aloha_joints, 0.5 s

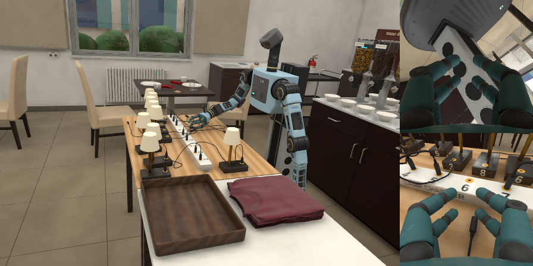R joints -10 42 -29 125 -15 -30 138, 483 -133 855, 88 35 -33, 37 -93 0, 26, tips 18 -21 131, 19 21 131, -19 21 131, -19 -21 131. L joints -6 33 -97 33 7 50 -146, -26 224 473, -10 -77 -63, 66 -53 53, 17, tips 19 17 131, 19 -17 131, -19 -16 131, -19 17 131. Torso joints 667. Base. Camera 966 1540 1465, -29 -89 -36, -96 28 7
[-0.098, 0.578, -1.698, 0.574, 0.116, 0.881, -2.547, 0.15, 0.019, 0.017, 0.131, 0.019, -0.017, 0.131, -0.019, -0.016, 0.131, -0.019, 0.017, 0.131, -0.175, 0.728, -0.514, 2.185, -0.267, -0.522, 2.405, 0.23, 0.018, -0.021, 0.131, 0.019, 0.021, 0.131, -0.019, 0.021, 0.131, -0.019, -0.021, 0.131, 0.667, 0.000, 0.000, 0.000]

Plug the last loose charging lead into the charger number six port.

[-0.097, 0.579, -1.699, 0.576, 0.116, 0.880, -2.546, 0.16, 0.019, 0.016, 0.131, 0.019, -0.017, 0.131, -0.019, -0.017, 0.131, -0.019, 0.017, 0.131, -0.314, 0.565, -0.451, 2.264, -0.479, -0.674, 2.431, 0.23, 0.018, -0.021, 0.131, 0.019, 0.021, 0.131, -0.019, 0.021, 0.131, -0.019, -0.021, 0.131, 0.667, 0.000, 0.000, 0.000]
